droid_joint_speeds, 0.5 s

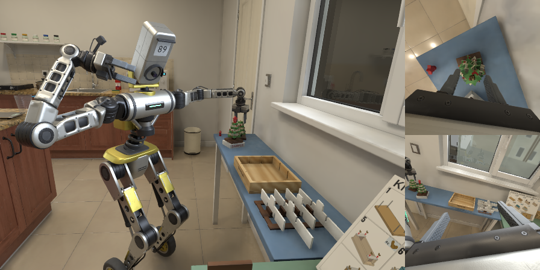R joints 59 72 30 138 -58 87 7, 230 -213 1236, 69 66 -29, 71 -56 42, 110. L joints 90 109 -85 78 -100 90 61, 208 711 907, -1 17 -99, 100 4 0, 55. Torso joints 334. Base. Camera 957 -771 1276, -56 78 -28, 80 59 3

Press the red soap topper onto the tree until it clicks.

[0.01, 0.01, -0.01, 0.00, 0.00, -0.01, 0.00, 0.00, 0.04, 0.16, 0.05, 0.46, -0.03, 0.15, 0.29, 0.50, -0.002, 0.000, 0.000, 0.000]
